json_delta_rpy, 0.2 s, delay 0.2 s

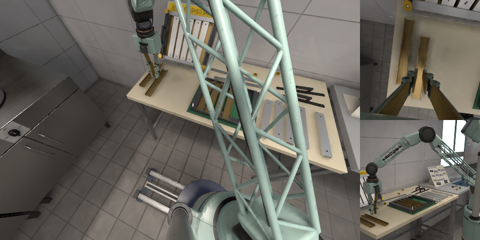R 617 658 76, -1 -3 -100, 2 -100 3, 18. Base. Camera 42 236 634, 47 20 -86, 39 -92 0

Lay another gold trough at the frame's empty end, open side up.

{"arm": {"position": {"x": 0.4, "y": 1.5, "z": -1.3}}}
